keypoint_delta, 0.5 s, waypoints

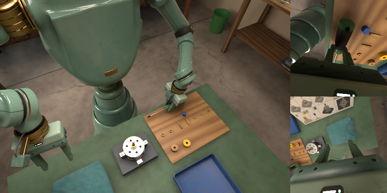R -249 525 144, 12 95 -27, -92 0 -40, 59. L 120 765 477, -23 97 -12, 46 0 -89, 26. Base. Camera 820, 0 82 57, 100 0 0

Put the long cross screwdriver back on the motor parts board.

R500500500501499500500499500 L500530502488499522512499475 B500500500
